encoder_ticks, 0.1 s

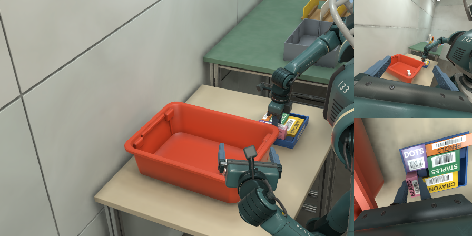R joints 55 76 -83 126 -120 74 67, 335 -326 80, 9 -8 -99, -22 -97 6, 27. L joints -3 50 43 113 -42 87 -54, 329 323 434, 27 -96 -7, -95 -26 -16, 110. Torso joints 377. Base. Camera 153 1324 1193, 27 -79 -54, -96 -28 -7
2669,2911,1109,3478,679,2893,2812,27,2019,2622,2537,3337,1572,3039,1435,110,377,0,0,2048

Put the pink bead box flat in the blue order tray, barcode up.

2665,2907,1113,3423,750,2863,2747,14,2019,2622,2537,3336,1572,3039,1434,110,377,0,0,2048
